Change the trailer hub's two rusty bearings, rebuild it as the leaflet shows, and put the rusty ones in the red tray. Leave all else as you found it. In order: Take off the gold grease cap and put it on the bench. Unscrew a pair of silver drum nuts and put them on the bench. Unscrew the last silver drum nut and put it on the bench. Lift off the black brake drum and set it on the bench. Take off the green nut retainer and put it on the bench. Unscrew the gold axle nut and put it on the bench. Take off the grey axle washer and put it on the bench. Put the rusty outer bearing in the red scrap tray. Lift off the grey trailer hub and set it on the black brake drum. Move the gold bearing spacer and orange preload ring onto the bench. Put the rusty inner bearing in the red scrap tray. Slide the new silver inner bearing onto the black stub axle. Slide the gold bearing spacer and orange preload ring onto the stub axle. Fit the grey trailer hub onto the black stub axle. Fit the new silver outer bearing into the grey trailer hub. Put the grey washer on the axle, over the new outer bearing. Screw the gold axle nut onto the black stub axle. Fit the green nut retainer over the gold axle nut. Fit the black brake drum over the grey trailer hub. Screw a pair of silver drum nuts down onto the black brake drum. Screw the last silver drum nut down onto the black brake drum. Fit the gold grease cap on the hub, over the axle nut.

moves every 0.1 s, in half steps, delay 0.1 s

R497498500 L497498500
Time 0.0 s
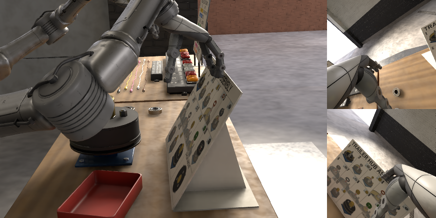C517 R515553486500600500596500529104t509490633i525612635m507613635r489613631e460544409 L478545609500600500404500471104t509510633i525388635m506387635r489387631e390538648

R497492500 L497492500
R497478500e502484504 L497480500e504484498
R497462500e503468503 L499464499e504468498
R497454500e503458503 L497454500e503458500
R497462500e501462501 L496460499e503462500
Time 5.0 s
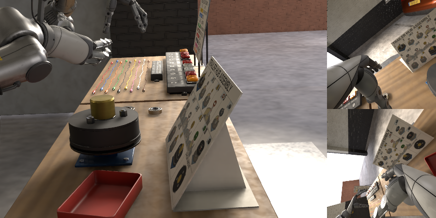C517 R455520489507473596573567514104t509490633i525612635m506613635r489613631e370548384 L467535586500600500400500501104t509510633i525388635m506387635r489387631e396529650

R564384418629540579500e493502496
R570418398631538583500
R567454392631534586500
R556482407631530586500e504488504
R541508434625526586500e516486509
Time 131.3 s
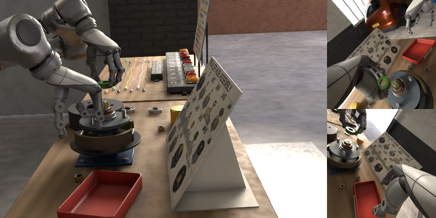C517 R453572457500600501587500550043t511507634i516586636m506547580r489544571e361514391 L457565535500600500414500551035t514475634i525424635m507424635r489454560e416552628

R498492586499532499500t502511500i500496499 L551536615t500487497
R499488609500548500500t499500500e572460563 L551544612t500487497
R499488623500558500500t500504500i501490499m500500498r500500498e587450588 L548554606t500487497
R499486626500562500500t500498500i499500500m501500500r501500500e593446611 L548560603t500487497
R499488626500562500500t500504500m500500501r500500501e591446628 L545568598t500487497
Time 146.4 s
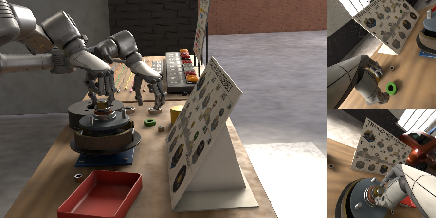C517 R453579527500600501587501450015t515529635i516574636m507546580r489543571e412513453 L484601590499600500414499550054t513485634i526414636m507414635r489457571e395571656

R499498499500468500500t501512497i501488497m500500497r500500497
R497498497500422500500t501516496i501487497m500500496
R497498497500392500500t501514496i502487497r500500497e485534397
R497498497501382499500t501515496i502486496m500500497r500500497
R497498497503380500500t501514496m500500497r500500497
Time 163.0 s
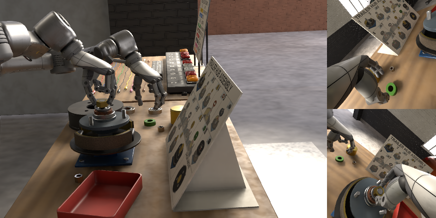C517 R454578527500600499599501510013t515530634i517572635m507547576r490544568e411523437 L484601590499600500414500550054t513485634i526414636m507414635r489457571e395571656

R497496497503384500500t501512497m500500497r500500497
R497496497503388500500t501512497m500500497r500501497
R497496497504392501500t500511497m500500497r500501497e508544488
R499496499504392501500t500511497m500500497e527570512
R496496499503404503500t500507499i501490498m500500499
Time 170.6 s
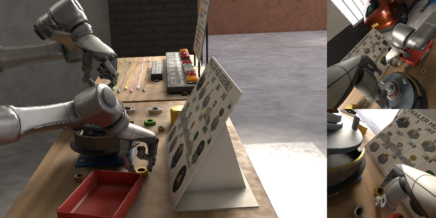C517 R481616492500600500586500550018t515527633i516575635m507549567r489546560e403554410 L454569527499600500414500551029t515481622i516418623m507453580r489456571e419554621

R497498503i500502500m500499506r500497507 L497498503
Rt499497501m500500506r500497507 L499498504
Rm500500507r500499506
Rm500500506r500500504
Rt500499500m500499505r500500503
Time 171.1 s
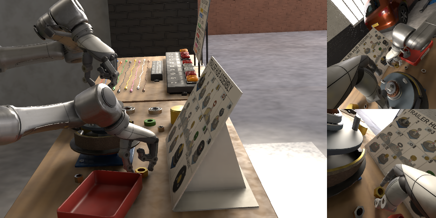C517 R481616492500600500586500550025t514523634i516579635m507548574r489543568e403554410 L454569528499600500414500551029t515481622i516418623m507453580r489456571e419554622

R499494501m500500502r500500502 L497502500
R499478501m500500502 L497518500
R497458500m500500501 L497538500
R497442500 L497550503
R497436503e500460506 L497552503
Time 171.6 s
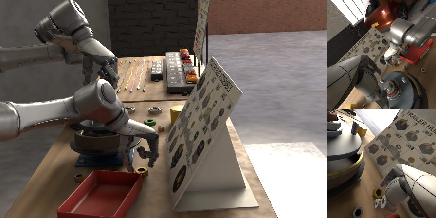C517 R481612492500600500586500550025t514522634i516579635m507547580r489544571e402552410 L454573527499600500414499551029t515481622i516418623m507453580r489456571e419556622

R497446503 L497548500
R499460501 L497540500t500498500i500502500
R499478499 L499524501t501495500i501505500
L499508501500498500500t501491500i501508500
Lt502489500i501510500
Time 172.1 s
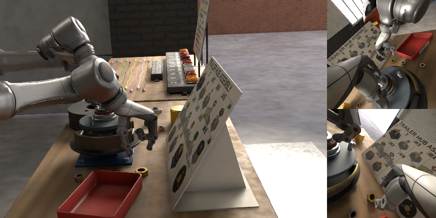C517 R481601492500600500586500550025t514522634i516579635m507547580r489544571e402545410 L454584528499600500414499551027t515479622i517420623m507453580r489456571e418564624

Lt500499500i500501500
Lt499499500i500502499m500500499r500500499
R499498501 Lt499500499i500503498m500500497r500500498
Lt500496500i501506499r500500497
Lt500496499m500500497r500500497
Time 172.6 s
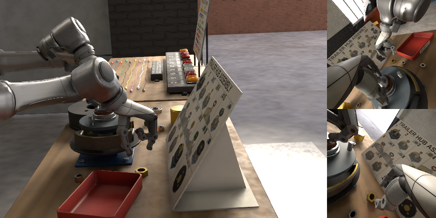C517 R481601492500600500586500550025t514522634i516579635m507547580r489544571e402545410 L454584528499600500413499550019t516474622i517425623m507453578r489456570e418564623

Lm500500498r500500497
Lt500495499i501505499m500500498
Li501506499m500500498
Lt500494499i501507498m500500498r500499498
Rt500498500i500503500 L497498500t500493499m500500498
Rt499494500i500506500 L497482500t500492498i501508497m500500498r500499498
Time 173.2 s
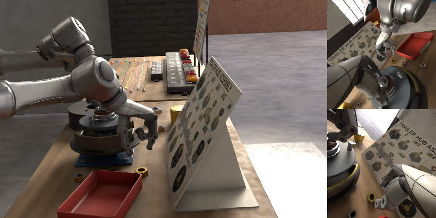C517 R481601492500600500586500550025t514522634i516579635m507547580r489544571e402545410 L454583528500600500413500550018t516474622i518426623m507453574r489456565e418563623

R499498501500498500500t499491500i500509501 L497464500t500491498i501509497m500500498r500499498
Rt499492500i500508500 L497442503t501490498i502510497m500499498
Ri500505500 L499432504t501490498i502511497m500499497r500499498
L500436514500502500500t500493498i501507498r500499498
L505454532500506500500t500495498i500506498m500500498
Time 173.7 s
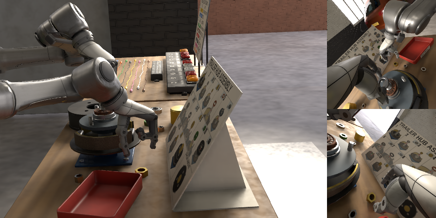C517 R481601492500600500586500551040t512512634i516590635m507547580r489544571e402545410 L454572528499600500414499550018t516474623i518427624m507452570r489454562e418557622

L515478569500512500500
L521498603500518500500
L526516624500520500500t500494499i501506498
R496494504 L526526629500522500500t500492499i501507498r500500499
R486484515503502503500 L526536627500522500500t501491498i502508497m500500499
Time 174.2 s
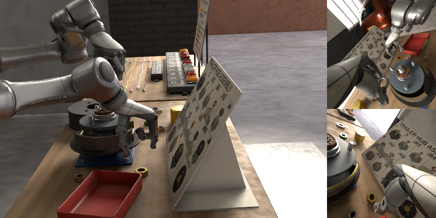C517 R481601492500600500586500551040t512512634i516590635m507547580r489544571e402545410 L459570550500600500421500561018t516474622i517427624m507452569r489453561e411557638

R475468529509502505500 L526542624500522500500t501490497i502510496
R462448546520504511500 L524548622500520500500t501489497i502511496
R452432556530504518500 L526554621500520500500t501488497i502512495
R447424565536504520500 L524562617500520500500t501488497
R445424566537504522500e499480504 L523570610501520501500t501488497m500499500
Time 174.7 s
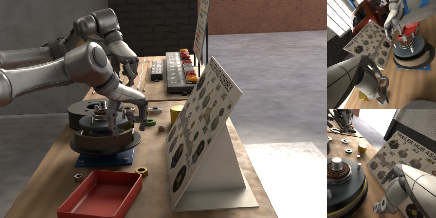C517 R472589503492598516587500549040t512512634i516590635m507547580r489544571e401542410 L466583581500600500434500575018t516473622i518426624m507452568r489453560e394564657

R444426568537504522500 L522580601501520501500t501488497
R445430566537504522500 L519588593503520500500
R448444564534504519500 L516594573501518499500
R453456555530502518500 L511592552501514499500
R462470543520500511500 L504580528500508500500e492530500
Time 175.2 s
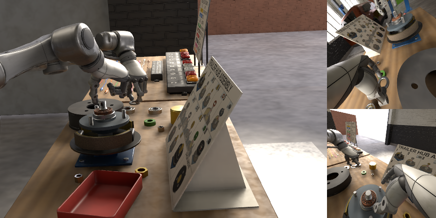C517 R458572521477586545589500545040t512512634i516590635m507547580r489544571e400538410 L471605605499600500448500585018t516474622i518427624m507451568r489453560e384573664

R473480532511500505500 L500560511501504499500
R483490517 L497542503
R493496504 L499532499t501492498i501508497
L499518499500500500500t500497499i500503499
Lt500501500i500499500
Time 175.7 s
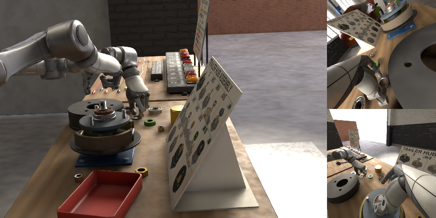C517 R454569527474582551589500545040t512512634i516590635m507547580r489544571e401539412 L472619608500600500451500587019t516474623i518427623m507451568r489453560e382579665

hold
Lt500501500i500498500
Lt500502500
Lt499504500i499496500
Lt499506500i499492500m500501503r500501503
Lt499506500i499492500m500502507r500501506
R497498497 L498496496i499495500m500502508r500501506
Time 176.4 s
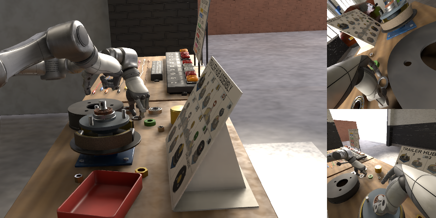C517 R454569527474582551589501545040t512512634i516590635m507547580r489544571e401539411 L472619608500600500451500587025t515478623i517422623m507451568r489454561e382580665

Lt500501500i499499500m500501508r500501506
Lr500502505
Lm500500503
Lm500500502r500501502
Lr500500501
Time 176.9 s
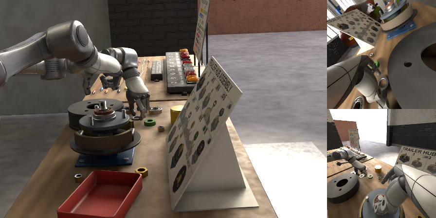C517 R454569527474582551589501545040t512512634i516590635m507547580r489544571e401539411 L472619607500600500451500587029t515481622i516417623m507453579r489457570e382580665

R497510497 L497486497
R497530497 L497468497
R497546497 L499450499
R497554497 L499438499
R497554497t501504500i500496500e503528497 L499440499
R499548499t501507500i500493500 L499452499
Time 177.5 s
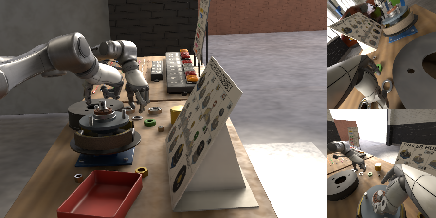C517 R454577527474582551589501545040t512512634i516590635m507547580r489544571e402544411 L472610607500600500451500587029t515481622i516417623m507453580r489456571e383576665

R499534499t502510500i500490500 L497468500
Rt499500500i500498500
Rt500503500i501495500m500500499r500500499
Rt500508499i501491499m500500496r500500497 L499498499
Rt500511498i501488498
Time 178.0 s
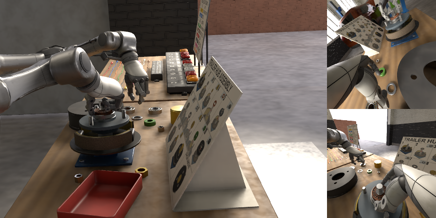C517 R454584527474582551589500545032t513518634i516584635m507547580r489544571e402547410 L472604607500600500451500587029t515481622i516417623m507453580r489456571e384573665

Rt501512498i501486498m500500497r500500497
Rt501512498i501486498m500500497r500500497
Rt501512498m500500497r500500497
Rt501512498m500500497r500501497
Rt501512498m500500497r500501497
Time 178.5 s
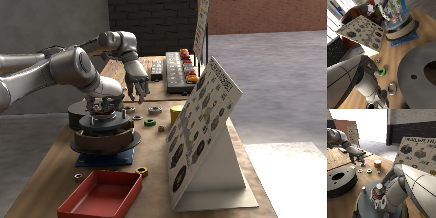C517 R454584527474582551589500545029t514520634i517582635m507547574r489544566e402547410 L472604607500600500451500587029t515481622i516417623m507453580r489456571e384573665

Rt501512498m500500497r500501497
Rt501512498m500500497r500501497 Lt500501501i500499502
Rt501512498m500500497 Lt499505506i499492508
Rt501512498m500501498r500501498 Lt496515511i499482511
Rt501512498m500501498r500501499 Lt495524509i500475508
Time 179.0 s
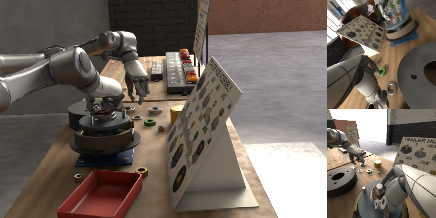C517 R454584527474582551589500545029t514520634i517582635m507547570r489545561e402547410 L472604607500600500451500587032t514482624i516415627m507453580r489456571e384573665

Rt501512498r500501499 Lt496522505i501480503
Rt501512498
Rt501512498 Lt499506499
Rt501512498 Lt500503499
Rt501512498
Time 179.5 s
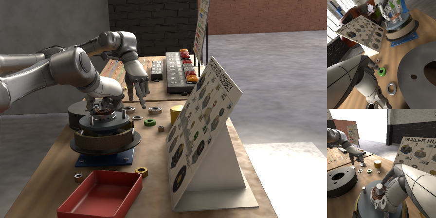C517 R454584527474582551589500545029t514520634i517582635m507548568r489546560e402547410 L472604607500600500451500587071t509508634i516388634m507453580r489456571e384573665

Rt501512498
Rt501512498
Rt501512498
R497496500t501512498
R497490500t501512498
R497472500t501511498
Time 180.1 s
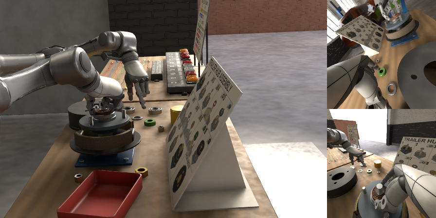C517 R454584527474582551589500545029t514520634i517582635m507548568r489546560e402547410 L472604607500600500451500587073t509510633i516388634m507453580r489456571e384573665

R496450499t500511498
R496434499t500512498
R497428497t500512498
R500432494t501513498
R500442489500502500500t500513498
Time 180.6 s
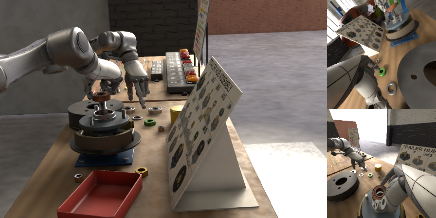C517 R454571527474582551589500545029t513519634i516581635m507548568r489546560e401541411 L472604607500600500451500587073t509510633i516388634m507453580r489456571e384573665

R502466466500504500500t500513498e483478486
R507494438500506500500t500513498
R510520408500508500500t500513498
R511540392500508500500t500513498
R513552388500508500500t500513498
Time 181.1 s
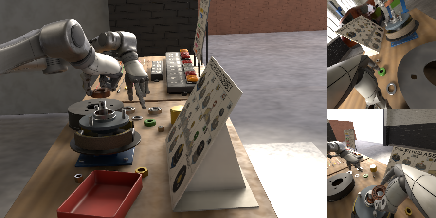C517 R456568513477582552591500541029t513519634i516581635m507548568r489546560e395537404 L472604607500600500451500587073t509510633i516388634m507453580r489456571e384573665

R511558389500508500500t500513498
R511562392499508501500t500513498e445518453
R513564394499508501500t500513498
R513564396500508500500t500513498
R513566399500508500500t500513498
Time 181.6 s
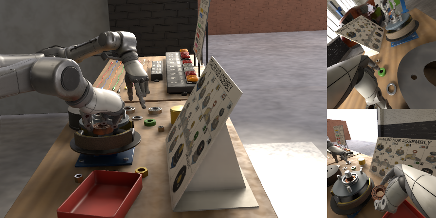C517 R460584485480582554594501534029t513519634i516581635m507548568r489546560e380543391 L472604607500600500451500587073t509510633i516388634m507453580r489456571e384573665

R509562409500508500500t500513498
R507554423t500513498
R506540445t500513498
R505528463497502500500t500513498
R501514482t500513498
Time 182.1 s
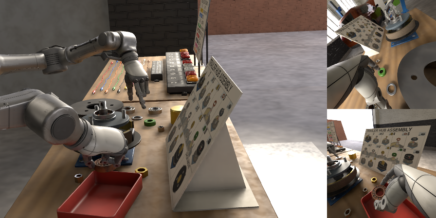C517 R462598466482582555595501530029t513519634i516581635m507548568r489546560e371549385 L472603607500600500451500587073t509510633i516388634m507453580r489456571e384573665

Rt500513498
R499498499500500500500t500513498
Rt500513498
Rt500513498
Rt500513498
Rt500512498
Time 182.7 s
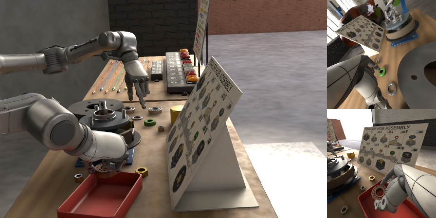C517 R463599464482582554596501529029t513519634i516581635m507548568r489546560e370550384 L472604607500600500451500587073t509510633i516388634m507453580r489456571e384573665

Rt500512498
R497496503t500513498
Rt500513498
Rt500513498
Rt500513498
Rt500513498
Rt500512498
Rt500512498
Rt500513498
Rt500513498
Rt500513498
Rt500512498
R497502500t500512498
R497518497t500513498
R496538496t500513498
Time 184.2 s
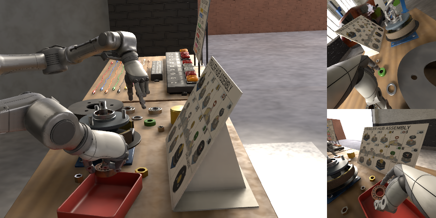C517 R463599464482582554596501529029t513519634i516581635m507548568r489546560e371550384 L472604607500600500451500587073t509510633i516388634m507453580r489456571e384573665

R496550496t500513498e509516503
R499550499t500512498
R497546500t500512498
R497540500t500509499i501490499
R499522501t500503500i500497500
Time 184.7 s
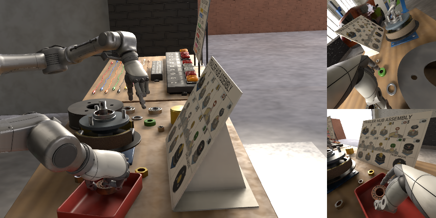C517 R462611463482582554596501529029t513519634i516581635m507548568r489546560e371554384 L472604607500600500451500587073t509510633i516388634m507453580r489456571e384573665

Rt500499500i500501500
R497498500500498500500
Ri500501500
Rt500499500i500501500
Rt499497500i500503500
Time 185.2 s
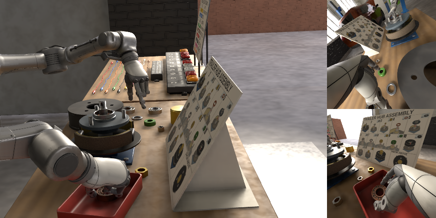C517 R462614463482582554595501530032t513518634i516583635m507548568r489546560e372555385 L472604607500600500451500587073t509510633i516388634m507453580r489456571e384573665

hold
Rt500498500m500499502r500499502
Rm500499506r500499505
Rm500498508r500497507
R499496501m500499508r500498507 L497496500500498500500t501496501i500505501
R499480501m500500506r500499506 L497478497497494503500t501492501i500508501
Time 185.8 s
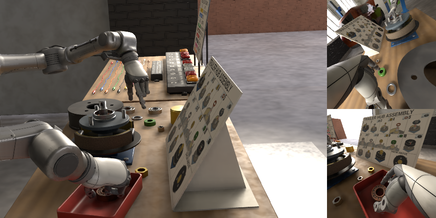C517 R462614463482582554595501530035t513515634i516586635m507546574r489544566e372555385 L472604607500600500451500587073t509510633i516388634m507453580r489456571e384573665

R497458500m500501505r500500504 L496454490493488504500t502490501i500510501
R497438500t500502500i500497500 L491438472481472512500t502489500i500510500
R496430502500502500500t500499500i499500500 L483436451468454516500t502490500i500510500
R495418514503508500500t500501500i500501500 L476444430460444522500t502489500i500511500
R489412531507516501500i500501500 L468458412458440524500t502489500i500511500
